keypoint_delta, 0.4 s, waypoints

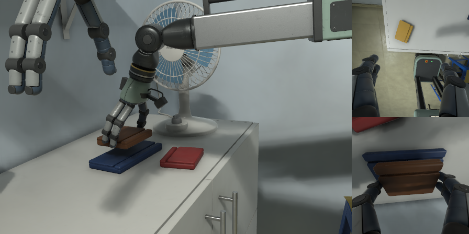R -133 251 859, -32 94 13, -47 -3 -88, 110, tips 0 -65 146, 12 62 147, -12 62 147. L -124 46 429, 0 100 0, 41 0 91, 126, tips 0 75 145, 12 -74 147, -12 -74 147. Camera 1122, -1 24 97, 100 3 0

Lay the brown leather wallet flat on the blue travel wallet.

R502500507494500488508501514t500511502i500492501m500492501
